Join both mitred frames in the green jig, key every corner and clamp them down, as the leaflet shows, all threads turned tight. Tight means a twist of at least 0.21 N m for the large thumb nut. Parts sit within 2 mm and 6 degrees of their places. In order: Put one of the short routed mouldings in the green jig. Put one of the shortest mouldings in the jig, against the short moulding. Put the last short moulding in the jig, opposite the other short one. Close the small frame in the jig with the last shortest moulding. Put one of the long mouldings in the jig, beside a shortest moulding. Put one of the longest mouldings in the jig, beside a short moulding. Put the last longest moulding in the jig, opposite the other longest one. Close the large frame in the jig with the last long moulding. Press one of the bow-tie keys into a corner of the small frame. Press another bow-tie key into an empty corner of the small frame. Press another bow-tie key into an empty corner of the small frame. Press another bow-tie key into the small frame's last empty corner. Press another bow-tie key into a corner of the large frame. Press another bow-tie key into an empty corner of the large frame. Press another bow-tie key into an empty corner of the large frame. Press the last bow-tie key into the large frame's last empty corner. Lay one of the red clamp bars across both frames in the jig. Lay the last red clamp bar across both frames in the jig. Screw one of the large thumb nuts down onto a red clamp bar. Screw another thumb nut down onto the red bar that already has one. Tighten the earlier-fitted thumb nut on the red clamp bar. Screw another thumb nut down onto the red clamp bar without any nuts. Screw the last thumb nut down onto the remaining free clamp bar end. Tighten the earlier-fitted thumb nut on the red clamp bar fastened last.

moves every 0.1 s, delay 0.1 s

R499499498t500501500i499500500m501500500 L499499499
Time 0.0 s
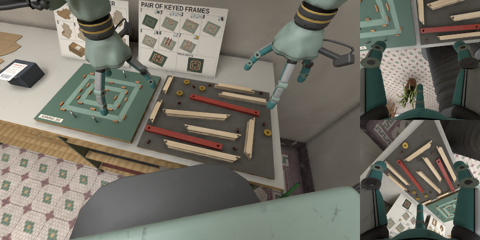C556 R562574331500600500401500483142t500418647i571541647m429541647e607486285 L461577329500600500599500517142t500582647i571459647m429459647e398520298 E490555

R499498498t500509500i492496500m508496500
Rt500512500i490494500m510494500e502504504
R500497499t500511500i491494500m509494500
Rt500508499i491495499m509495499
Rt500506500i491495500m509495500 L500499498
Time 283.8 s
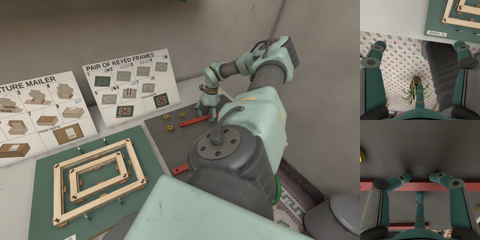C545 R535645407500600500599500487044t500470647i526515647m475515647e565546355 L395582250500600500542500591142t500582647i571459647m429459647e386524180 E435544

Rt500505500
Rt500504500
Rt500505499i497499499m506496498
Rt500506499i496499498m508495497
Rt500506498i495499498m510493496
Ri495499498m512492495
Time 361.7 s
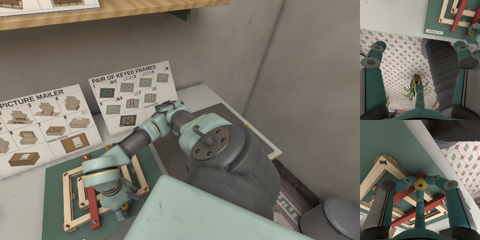C545 R453650299500600501429500430022t500482646i517511646m484510646e496596353 L396582250500600500542500591142t500582647i571459647m429459647e386524180 E435544

R501500499500498500500t501511495i484490491m515493492
R501499498500493500500t500504499i494497498m505498498
R501498498500474500500t500499500i501500500m499500500
R500497498500451499500t500498500i502501500m499501500
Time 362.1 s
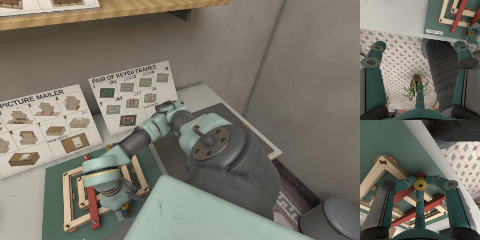C545 R453650299500600501432500427024t500481647i517511646m482510646e496595353 L396582250500600500542500591142t500582647i571459647m429459647e386524180 E435544

R500497498500434499500t500497500i503501500m499502500
R500497499500428499500t500497500i504502500m499503500
R501498499500427500500t500497500
R501498499500426500500i501500500e486472507
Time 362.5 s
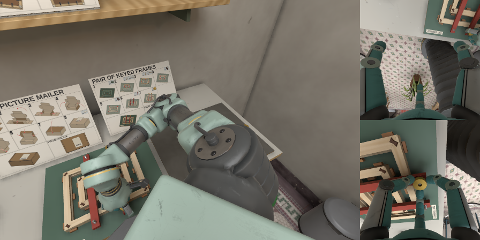C545 R452649299500600501499501400031t500477647i521513646m480512647e492587356 L396582250500600500542500591142t500582647i571459647m429459647e386524180 E435544

R501499499500426500500m498501500
R501498499500426500500t500499500
R501499499500426499500i501500500
R501499499500426500500t500499500
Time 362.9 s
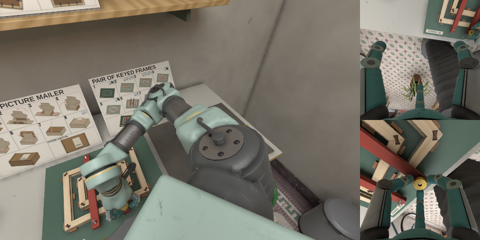C545 R453650299500600500576500435033t500475647i521513646m478513647e487578358 L396582250500600500542500591142t500582647i571459647m429459647e386524180 E435544

R500499499500426500500
R501498499500426500500e483472500
R501498499500426499500
R501498499500426499500
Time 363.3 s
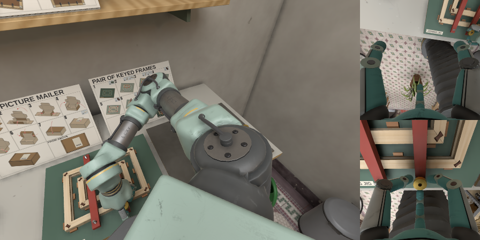C545 R453650298500600500599500516035t500475647i522513646m478513647e482569358 L396582250500600500542500591142t500582647i571459647m429459647e386524180 E435544

R501499499500426500500
R500499499500426500500
R501499499500426500500e479471492
R501498500500426500500
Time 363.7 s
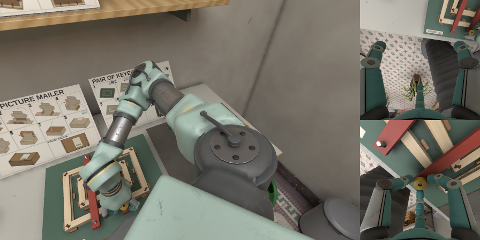C545 R453650298500600500551500586035t500475647i522513646m478513647e476560357 L396582250500600500542500591142t500582647i571459647m429459647e387524180 E435544

R501498500500426500500
R501498499500426500500
R501499499501426499500
R501499499501426499500e473468481
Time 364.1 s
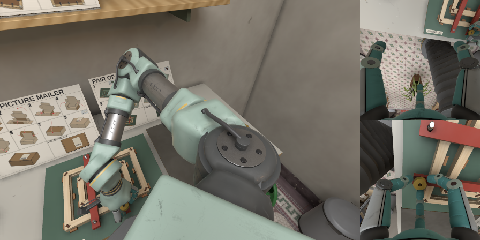C545 R453649299499600500467500594035t500475647i522513646m478513647e469550353 L396582250500600500542500591142t500582647i571459647m429459647e387524180 E435544

R500499499500427499500e478474483
R500498499500428500500e487483489
R501498499500429500500e493492493
R502499500500431500500e497496497
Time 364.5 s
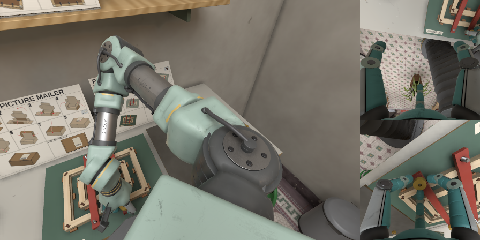C545 R452649299500600500407500536035t500475647i522513646m478513647e464543349 L396582250500600500542500591142t500582647i571459647m429459647e387524181 E435544

R502499500500448499500e499499499
R501499499500471499500
R501499499500489500500
hold
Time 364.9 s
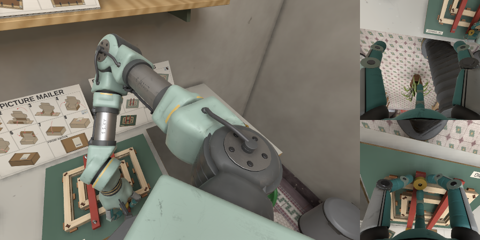C545 R452649299500600500402500481035t500475647i522513646m478513647e463543349 L396582250500600500542500591142t500582647i571459647m429459647e386524180 E435544

R501499499
hold
Rt500505500i496498500m505497500
R501499499500501500500e503503503
R500499499500502500500t500505500i496498500e503506502
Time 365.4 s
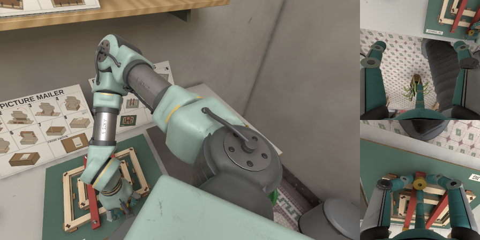C545 R453650299500600500402500480031t500477647i521512646m480512647e464543349 L396582250500600500542500591142t500582647i571459647m429459647e387524180 E435544

Rt500501500i496498500m505497500e503506502
R501498499500502500500i496497500m501499499
R501499499500502500500i498499500
R501499499500511500500t500506498i496498498m506496497
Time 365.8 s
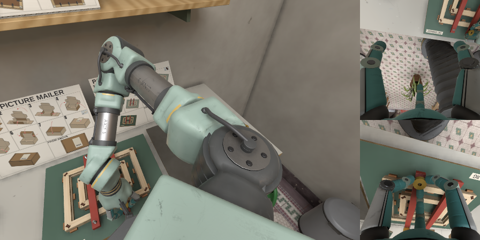C545 R452650299500600500402500482026t500478647i518510647m482511647e465545350 L396582250500600500542500591142t500582647i571459647m429459647e386524180 E435544

R501499499501532500500t500510496i491495495m511493495
R501499499500554501500t500510496m512493495
R501499499500567501500
R501499499500572501500t500510496i490495495m512493495
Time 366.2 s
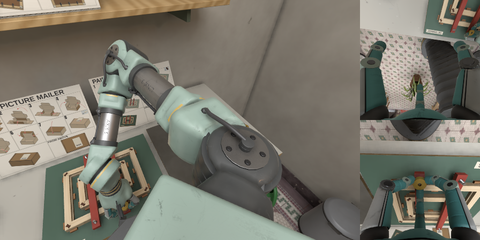C545 R453650299500600500402500522024t500479647i517510646m483510647e470551354 L396582250500600500542500591142t500582647i571459647m429459647e387524180 E435544

R501499498500573500500t500511495i488494494m513492493
R500499498500573500500t500512495i487493493m514491493
R500499498500573501500
R500498499500573501500
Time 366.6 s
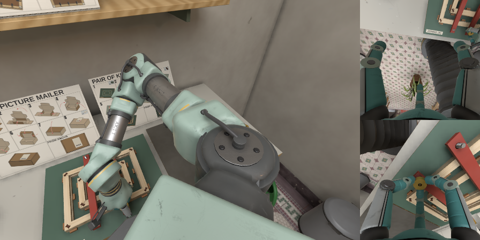C545 R452650299501600500453500588023t500480646i517510646m483510647e477562357 L396582250500600500542500591142t500582647i571459647m429459647e386524180 E435544

R500498499500573501500
R500498499500573501500e514524501
R500499499501573501500
R500499499501573501500
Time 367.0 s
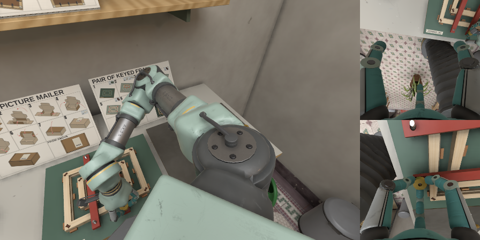C545 R452650299500600500536500593023t500480646i517510646m483510647e482570358 L396582250500600500542500591142t500582647i571459647m429459647e386524180 E435544

R500499499500573500500
R500499499500573501500
R500499499500573501500
R500498499500573501500
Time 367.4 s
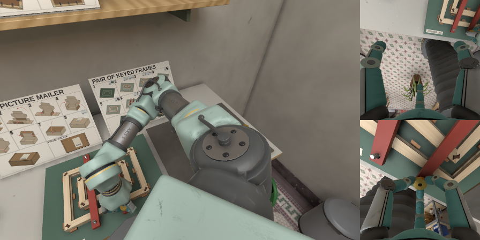C545 R452650299500600500594500534023t500481646i517510646m483510647e487579358 L396582250500600500542500591142t500582647i571459647m429459647e386524180 E435544

R500499500500573500500
R500499500500573500500
R501499499501573500500
R501498499501573500500
